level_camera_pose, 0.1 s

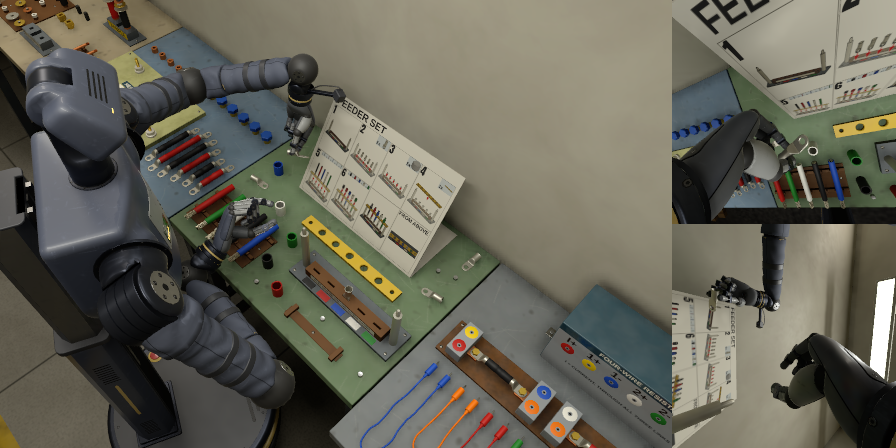R -149 1001 780, 98 -1 21, -16 -68 71, 14, tips 16 27 124, 15 68 125, 6 44 74, -10 40 66, -21 40 59. L -106 1057 1034, -35 70 -62, -26 -71 -66, 5, tips 16 -32 124, 16 -60 126, 7 -44 68, -10 -41 60, -22 -40 55. Base. Camera 2027, 0 80 60, 100 0 0
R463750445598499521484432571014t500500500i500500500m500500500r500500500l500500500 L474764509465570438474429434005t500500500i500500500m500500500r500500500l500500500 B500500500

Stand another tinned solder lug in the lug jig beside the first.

R463750453598510519491438578014 L473762498463559428500423437000t500493498i501506498l500500499
